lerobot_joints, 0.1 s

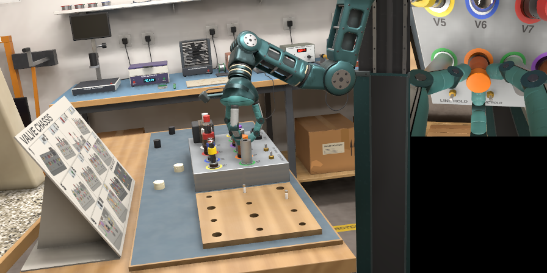R joints 39 8 114 35 -98 130, 395 -176 111, 1 -1 -100, -92 -39 -1, 22, tips 0 -19 151, 17 10 152, -17 10 152. Torso joints 771. Base. Camera 1274 640 452, -65 -71 -26, -71 69 -10
{"j1.pos": 39.3, "j2.pos": 7.8, "j3.pos": 114.1, "j4.pos": 35.2, "j5.pos": -98.1, "j6.pos": 130.3, "grip.pos": 15, "thumb_x.pos": 0.0, "thumb_y.pos": -19.3, "thumb_z.pos": 151.5, "index_x.pos": 16.6, "index_y.pos": 9.6, "index_z.pos": 151.7, "middle_x.pos": -16.9, "middle_y.pos": 9.8, "middle_z.pos": 151.6, "t1.pos": 771.1, "forward.pos": 0.0, "left.pos": 0.0, "turn_left.pos": 0.0}

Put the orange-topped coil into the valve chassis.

{"j1.pos": 39.1, "j2.pos": 7.9, "j3.pos": 114.4, "j4.pos": 35.1, "j5.pos": -98.8, "j6.pos": 130.9, "grip.pos": 5, "thumb_x.pos": 0.0, "thumb_y.pos": -4.3, "thumb_z.pos": 144.5, "index_x.pos": -3.4, "index_y.pos": -2.4, "index_z.pos": 140.7, "middle_x.pos": 3.1, "middle_y.pos": -1.2, "middle_z.pos": 140.6, "t1.pos": 770.3, "forward.pos": 0.1, "left.pos": 0.0, "turn_left.pos": 0.0}
